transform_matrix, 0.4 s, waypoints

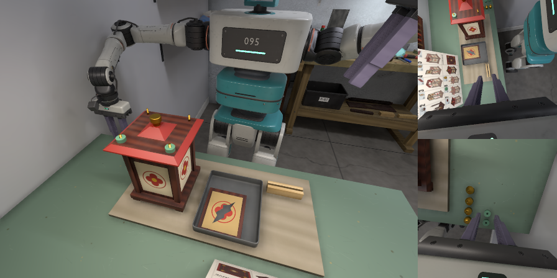R 387 -436 57, 0 0 -100, 11 -99 0, 40. L 374 258 410, 3 -31 -95, -99 -11 0, 28. Base. Camera 840 122 552, -73 -28 -62, -37 93 1
right matrix: 0.994 0.109 0.000 0.387 0.109 -0.994 -0.003 -0.436 0.000 0.003 -1.000 0.057; gripper: 0.040
left matrix: 0.106 -0.994 0.034 0.374 -0.944 -0.111 -0.309 0.258 0.311 0.000 -0.950 0.410; gripper: 0.028
base: 0.000 0.000 0.000

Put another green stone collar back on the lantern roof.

right matrix: 0.994 0.109 0.000 0.388 0.109 -0.994 -0.003 -0.436 0.000 0.003 -1.000 0.015; gripper: 0.034
left matrix: 0.106 -0.994 0.034 0.374 -0.944 -0.112 -0.309 0.258 0.311 0.001 -0.950 0.409
